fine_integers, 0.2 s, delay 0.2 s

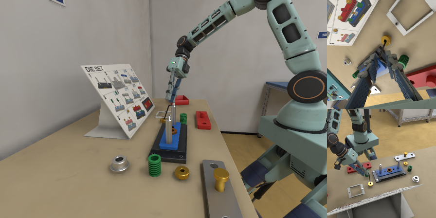R 485 -198 116, 32 44 -84, -60 -59 -53, 22. Base. Camera 565 467 272, -7 -95 -30, -100 7 -1
48467,-19785,11644,-23955,9683,-1814,2199,0,0,0

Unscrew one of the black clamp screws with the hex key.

48396,-16899,13614,-29477,5483,-4158,2200,3,-2,0
